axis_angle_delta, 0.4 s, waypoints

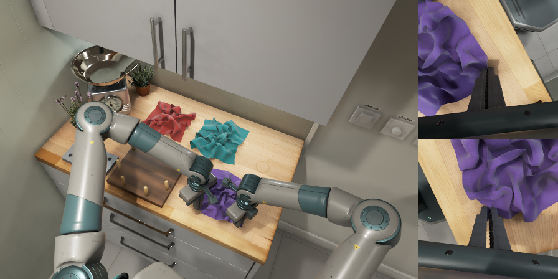R 500 -49 13, 0 0 -100, 91 -42 0, 6. L 493 116 14, 1 0 -100, -91 41 -1, 2. Base. Camera 19 -74 1092, 57 20 -79, 41 -91 6

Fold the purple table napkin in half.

right position: -0.6 -1.3 3.2; rotation: -0.11 0.27 0.96 0.5; gripper: 0.4
left position: -0.3 0.9 3.4; rotation: -0.07 0.26 0.96 1.9; gripper: 0.3
